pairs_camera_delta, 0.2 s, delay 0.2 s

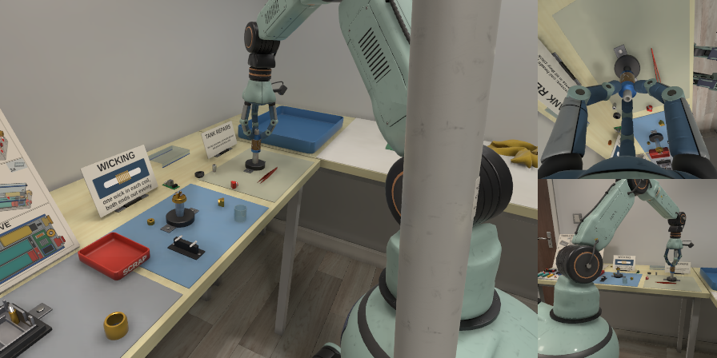R -34 -131 951, -7 90 43, 21 43 -87, 22, tips 0 -19 146, 16 10 146, -17 9 147. Base. Camera 407, 6 -90 -44

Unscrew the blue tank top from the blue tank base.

position x=+0 y=+0 z=+0 rotation rx=-0.3 ry=+4.3 rz=+2.1 grip=+7 thumb thumb_x=+0 thumb_y=-5 thumb_z=+0 index index_x=+4 index_y=+3 index_z=+0 middle middle_x=-4 middle_y=+3 middle_z=+0 | base forward=+0 left=+0 turn_left=+0.0
